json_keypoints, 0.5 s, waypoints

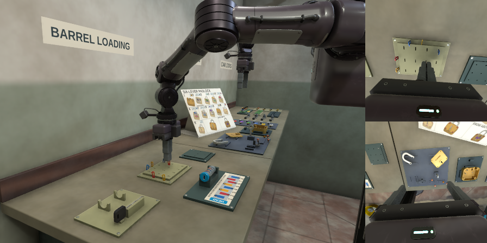R 418 -317 286, 0 0 -100, 0 -100 0, 110. L 558 176 49, -4 0 -100, -2 -100 0, 1. Base. Camera 185 856 325, 42 -89 -19, -90 -43 3
{"right": {"points": [417.9, -316.8, 406.0, 417.6, -251.6, 286.1, 417.6, -381.6, 285.9]}, "left": {"points": [562.3, 176.4, 169.4, 557.9, 165.5, 49.5, 558.2, 186.8, 49.5]}, "base": [0.0, 0.0, 0.000]}

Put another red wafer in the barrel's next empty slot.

{"right": {"points": [417.1, -316.6, 406.3, 417.0, -251.4, 286.4, 417.0, -381.4, 286.2]}, "left": {"points": [470.0, 190.9, 218.5, 467.9, 180.4, 98.6, 468.2, 200.5, 98.5]}}
